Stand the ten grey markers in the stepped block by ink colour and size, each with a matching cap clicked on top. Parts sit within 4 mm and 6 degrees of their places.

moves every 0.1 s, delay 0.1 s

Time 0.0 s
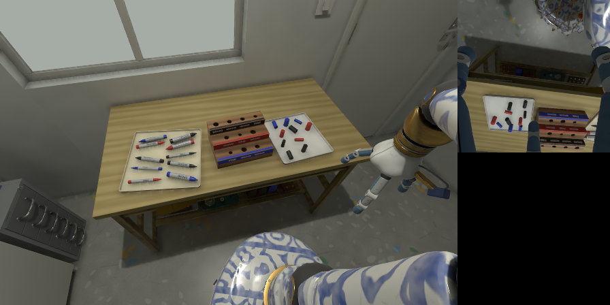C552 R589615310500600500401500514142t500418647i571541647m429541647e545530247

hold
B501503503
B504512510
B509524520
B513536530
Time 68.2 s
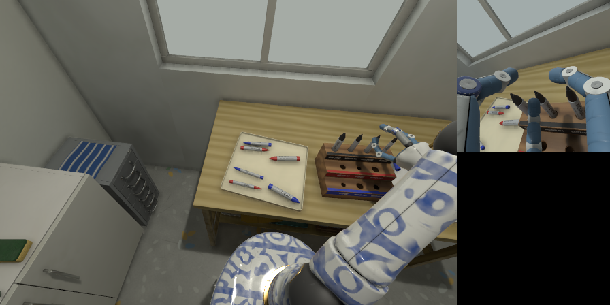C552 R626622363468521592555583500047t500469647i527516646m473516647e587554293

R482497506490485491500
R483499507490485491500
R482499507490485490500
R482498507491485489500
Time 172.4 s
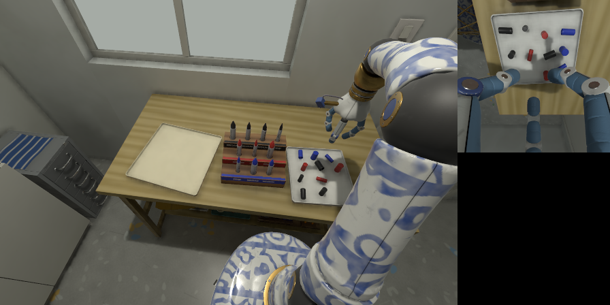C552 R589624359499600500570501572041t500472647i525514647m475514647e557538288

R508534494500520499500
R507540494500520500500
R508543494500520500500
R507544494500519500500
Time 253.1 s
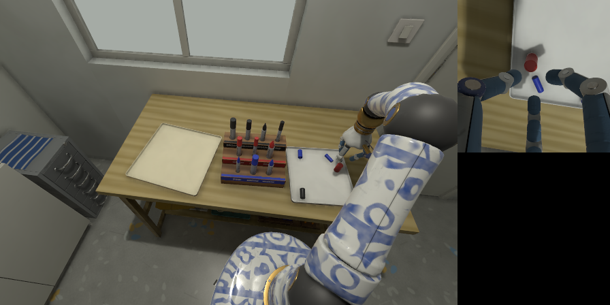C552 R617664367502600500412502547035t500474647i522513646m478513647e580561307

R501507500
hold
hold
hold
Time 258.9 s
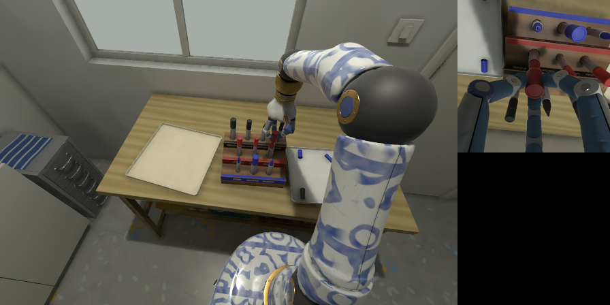C552 R544634371500600500412500548018t500484646i516509646m487509647e548542297

R500512500
R500511500
R500509500
R500508500
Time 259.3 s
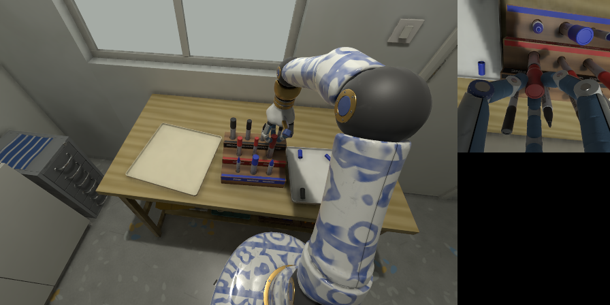C552 R543639371500600500412500548018t500484646i516509646m487509647e548543298

R501507500
R501507500
R500507500
R500507500
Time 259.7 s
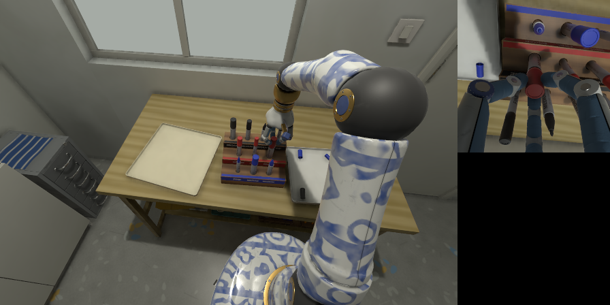C552 R544642372500600500412500548018t500484646i516509646m487509647e548543299

R500506500
R500504499i488494495m511493494
hold
hold
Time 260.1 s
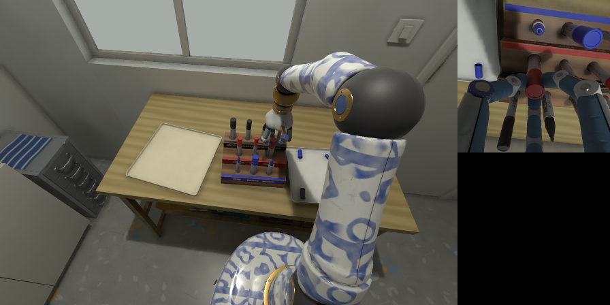C552 R543643372500600500412500548018t500484646i516509646m487509646e548544300

hold
Rt500505498i494497498m506496498
R500502500t500501500i500499500m501500500
R500501500t500499500i501500500m499500500
R500500500t500498500i501501500m499501500
R500499500t500498500i502501500m498501500
R500498500t500497500i502501500m498501500
Rt500494500i505503500m494503500
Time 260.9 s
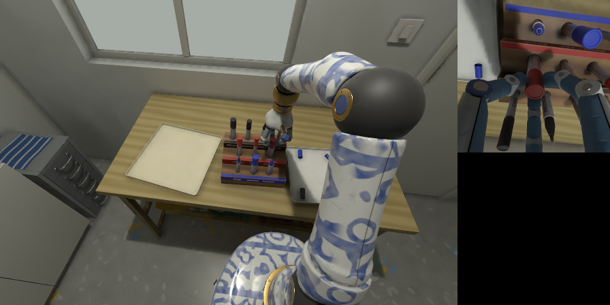C552 R543643372500600500412500548023t500481647i518511646m484510647e548543300

Ri503502500
Ri501501500
hold
R501499500
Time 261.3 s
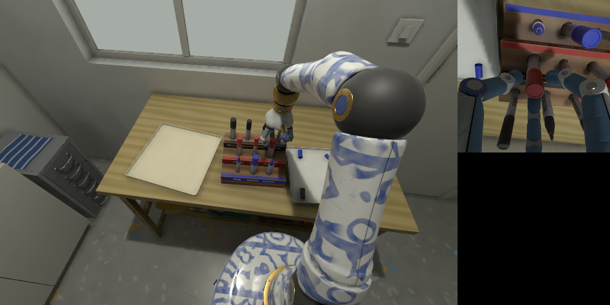C552 R543643372500600500412500548033t500476647i521513646m479513647e548543300

R501495500
R500491500
R500485499
R501480500500501500500
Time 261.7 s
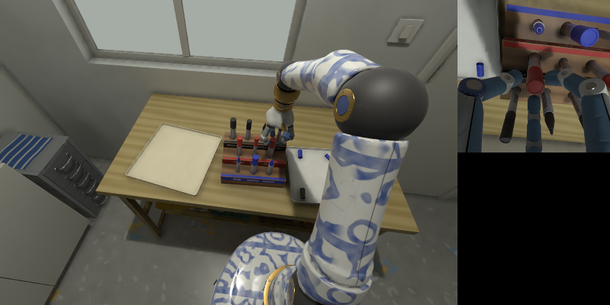C552 R544639371500600500412500548033t500475647i521512646m479513647e548543298

R507474501500502500500
R515471503500502500500
R528471505500503500500
R539476506500504500500t500497500i503501500m498501500
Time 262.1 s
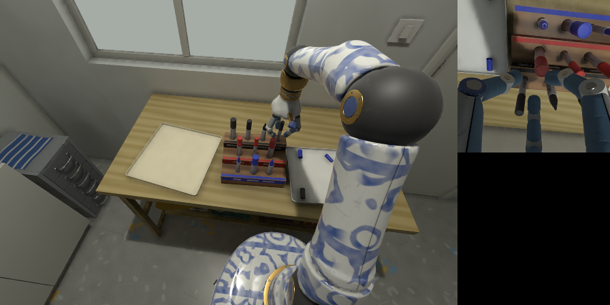C552 R552626373500600500414500552033t500475647i521513646m479513647e549541295

R545491507500504500500t500496500i504502500m497501500
R548506508500503500500
R549520508500503500500
R546529508500503500500
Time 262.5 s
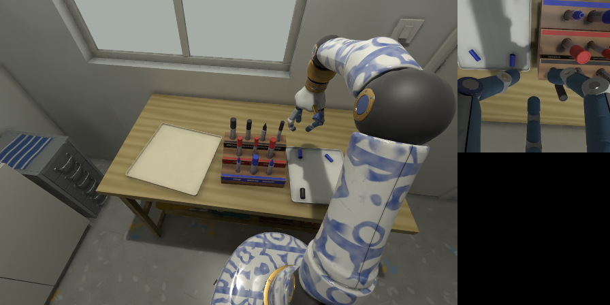C552 R569628375500600500417500555040t500472647i524514646m476514647e556544299

R543533507500504499500
R542534507500504499500
R542535507501503500500
R542535507501503500500
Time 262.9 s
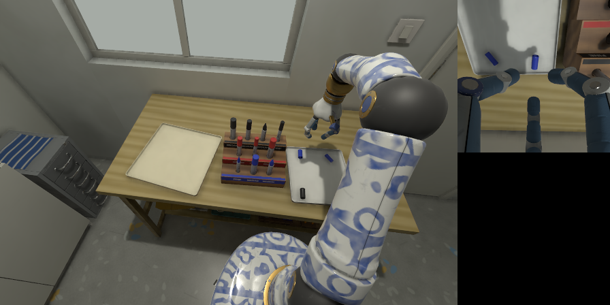C552 R587643378499600500419500559040t500472647i525514646m476514647e565552306

R541534506500503499500
R541535507500503499500
R540536507501503500500
R539536506501503500500
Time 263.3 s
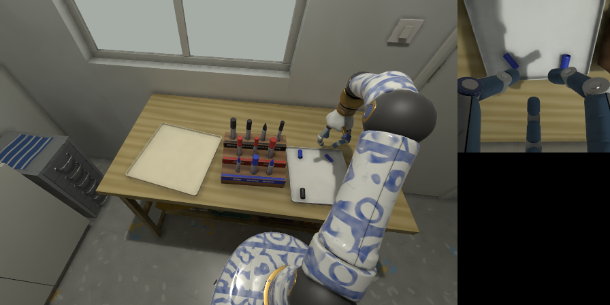C552 R604657381499600499422500563041t500472647i525514646m476514647e574564313

R531534505501503499500
R522530504501503499500
R513522502
R506513501500502500500
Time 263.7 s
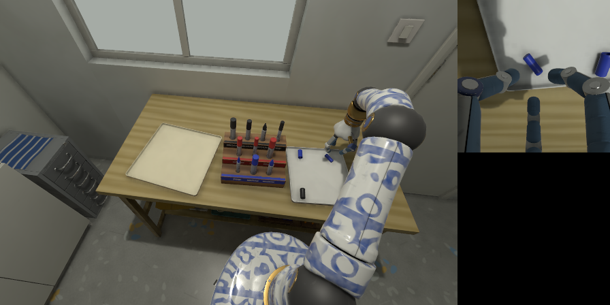C552 R614670382499600500424500566041t500472647i525514646m476514647e580574317

R500506500
hold
hold
R500499500
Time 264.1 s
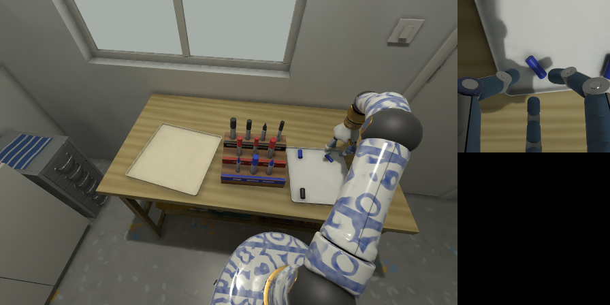C552 R615671383499600500425500566041t500472647i525514646m476514647e581575318

R500501500
R501508500
R501515499
R501519499
R500519499
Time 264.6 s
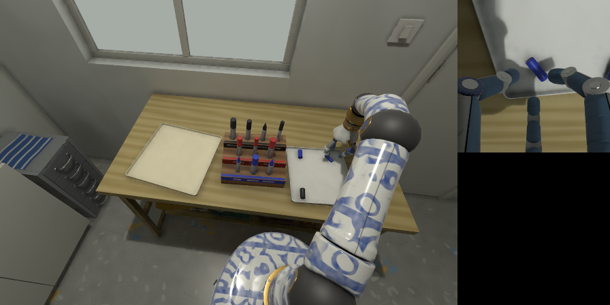C552 R615676382499600499425500566041t500472647i525514646m476514647e582577319

R500517499
R500515500
R500509500
R500503500
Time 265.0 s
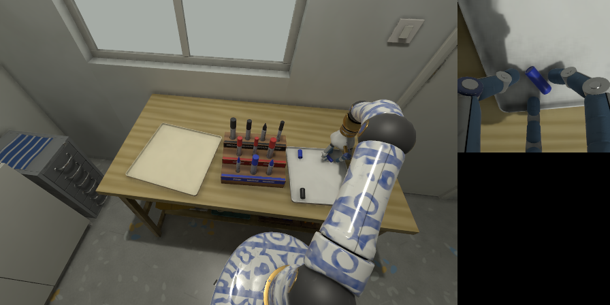C552 R615682382499600499425500566041t500472647i525514646m476514647e582581320

hold
Rt500503500i498499500m503498500
Rt500505500i496498500m505497500
Rt500505500m505497500
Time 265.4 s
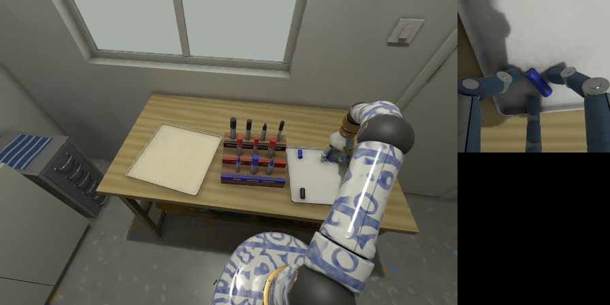C552 R615683382499600500425500566034t500475647i522513646m479512647e582581320

Rt500505500i496498500m505497500
Rt500505500i496497500m505497500
Rt500505500i496497500m505497500
Rt500505500i496497500m505497500
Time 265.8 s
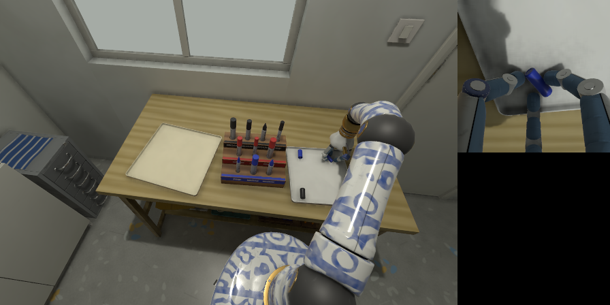C552 R615683382499600500425500566024t500480647i519511647m484509647e582581320

Rt500505500i496498500m506497499
Rt500501500i500500499m506497499
Rt500502499i497498499m504498498
Rt500504498i494497497m505498497
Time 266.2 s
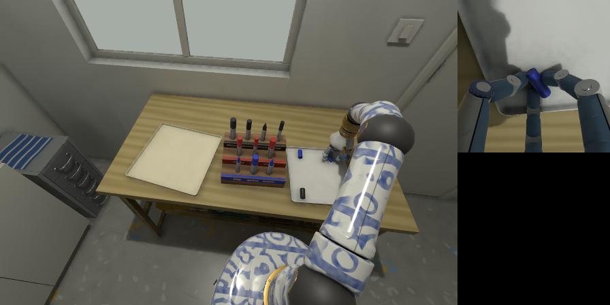C552 R615683382499600500425500566018t500483647i519510647m488507647e582581320

hold
hold
Rt500502499
hold
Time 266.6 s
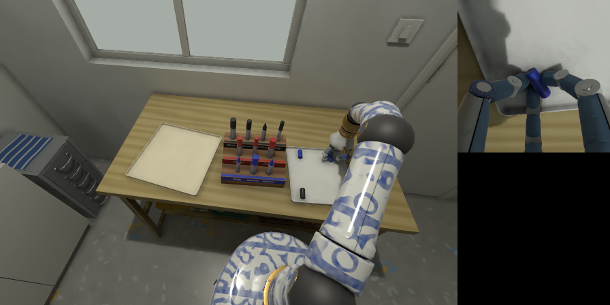C552 R615683382499600500425500566016t500485646i518510647m488506646e582581320

hold
R500495500
R500488500
R499476499500499499500
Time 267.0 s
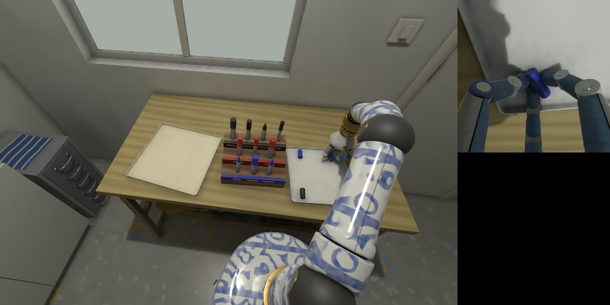C552 R615680382499600500425500566016t500485646i518510647m488506646e582579319

R497466499500498498500
R491458498499496494500
R483454497497493491500
R475453496495490488500
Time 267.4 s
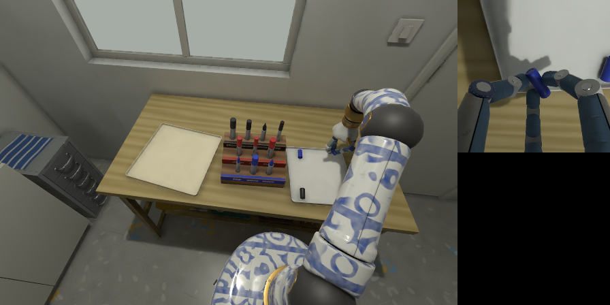C552 R612664381507600498422507562016t500485646i518510647m488506646e575568316

R470454494495489486500
R466454493495488485500
R465454493495488485500
R465453493494488485500
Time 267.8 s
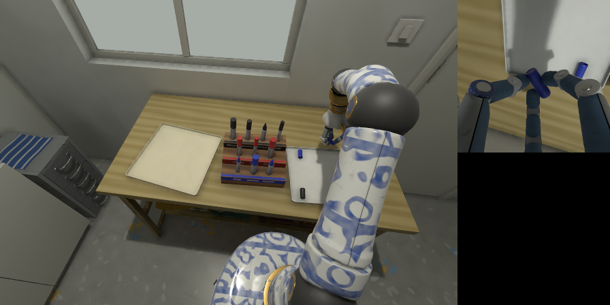C552 R599645379528596495416527547016t500485646i518510647m488506646e559554311

R465455492494488485500
R466461492494488485500
R465469493494488485500
R465481493495488485500
